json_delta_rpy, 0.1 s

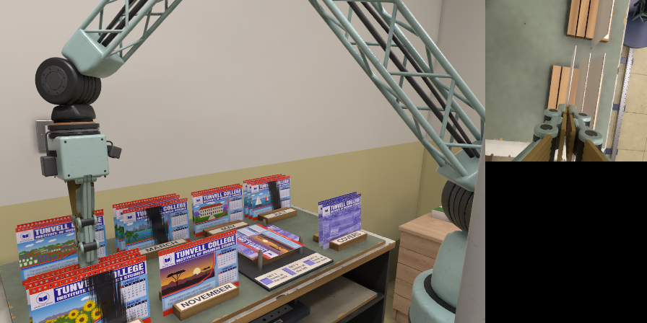R 548 559 170, -10 0 -99, -99 0 10, 0. Camera -147 731 498, 76 -62 -20, -63 -78 2

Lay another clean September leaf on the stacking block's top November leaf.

{"arm": {"position": {"x": 1.0, "y": 0.0, "z": 8.0}}}
